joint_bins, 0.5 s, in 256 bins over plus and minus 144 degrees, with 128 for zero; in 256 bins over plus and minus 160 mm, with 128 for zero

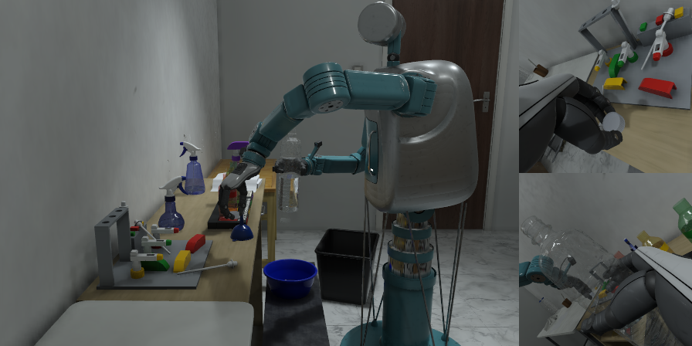R joints 4 27 -29 116 103 -21 8, 398 -8 925, -7 100 3, 100 7 6, 64, tips 14 7 126, 20 94 127, 4 77 127. L joints 110 41 -125 102 56 -77 122, 551 295 864, 0 0 -100, -64 -77 0, 22, tips 15 -27 124, 24 -66 125, 6 -63 125. Torso joints 268. Base. Camera 401 1463 1225, 7 -98 -21, -100 -7 -2

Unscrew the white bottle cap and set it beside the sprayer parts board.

128 128 128 128 128 128 128 128 128 128 128 128 128 128 128 128 128 125 127 128 126 126 129 129 19 128 128 128 128 128 128 128 127 129 128 128 128 128
